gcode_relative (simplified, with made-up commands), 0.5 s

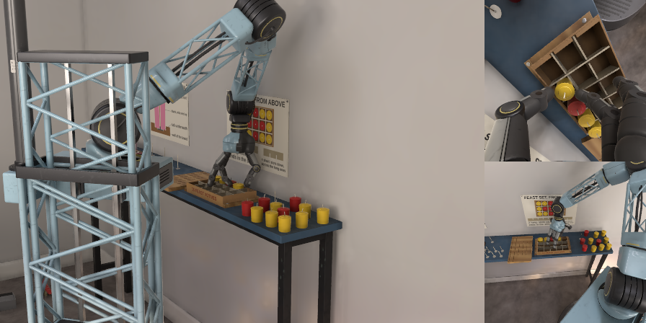R 601 -193 60, -1 2 -100, -21 98 2, 38, tips 0 -33 175, 30 95 176, 0 29 178, -30 95 176. Camera -1497 -778 609, 94 26 -22, 26 -97 0

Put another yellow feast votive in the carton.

G91 G1 X-7.5 Y-4.2 Z15.5 A0.0 B0.0 C0.0 S46.3
M100 (thumb) 0.0 -2.6 0.0
M100 (index) 0.0 14.5 -7.8
M100 (middle) 0.0 3.9 0.2
M100 (ring) 0.0 14.5 -8.7
